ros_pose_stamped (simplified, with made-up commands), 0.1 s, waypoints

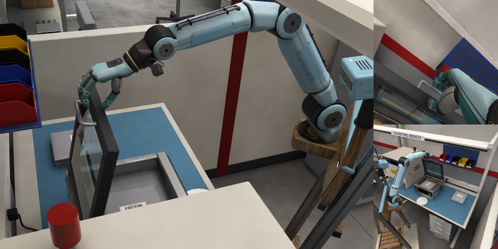R 748 514 1435, 26 27 -93, 66 65 37, 32, tips 16 27 124, 21 73 125, 4 74 125, -12 73 122, -28 74 109. Camera 185 1244 2016, 31 -75 -58, -91 -41 5
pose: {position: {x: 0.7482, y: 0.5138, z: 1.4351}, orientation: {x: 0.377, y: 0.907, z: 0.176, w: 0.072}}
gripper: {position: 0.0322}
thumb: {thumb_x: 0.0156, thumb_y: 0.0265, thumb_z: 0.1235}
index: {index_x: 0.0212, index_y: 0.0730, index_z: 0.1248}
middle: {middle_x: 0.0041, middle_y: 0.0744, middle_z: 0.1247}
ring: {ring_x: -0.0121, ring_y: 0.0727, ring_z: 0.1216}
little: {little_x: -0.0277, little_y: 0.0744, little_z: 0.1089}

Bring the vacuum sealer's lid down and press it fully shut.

pose: {position: {x: 0.7733, y: 0.5389, z: 1.4407}, orientation: {x: 0.380, y: 0.914, z: 0.134, w: 0.053}}
gripper: {position: 0.0141}
thumb: {thumb_x: 0.0161, thumb_y: 0.0388, thumb_z: 0.1202}
index: {index_x: 0.0203, index_y: 0.0664, index_z: 0.1239}
middle: {middle_x: 0.0041, middle_y: 0.0712, middle_z: 0.1239}
ring: {ring_x: -0.0121, ring_y: 0.0693, ring_z: 0.1215}
little: {little_x: -0.0277, little_y: 0.0724, little_z: 0.1089}
